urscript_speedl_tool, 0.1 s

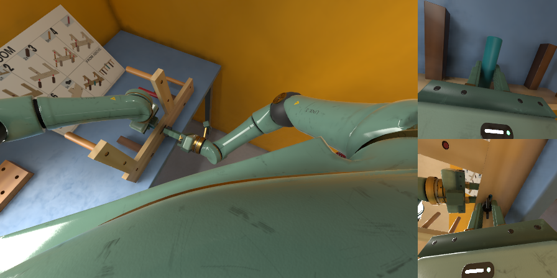R -152 573 274, -91 1 42, 22 87 45, 20. L -236 580 312, -19 95 24, 41 -14 90, 26. Base. Camera 631, 2 92 39, 100 -2 0

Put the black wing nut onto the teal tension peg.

speedl(in_tool([-0.004, 0.003, 0.020, 0.00, 0.00, 0.00]), a=5) # right
rq_move(231) # right
speedl(in_tool([0.000, 0.000, 0.000, 0.00, 0.00, 0.00]), a=5) # left
rq_move(216) # left
set_base([0.000, 0.000, 0.00])
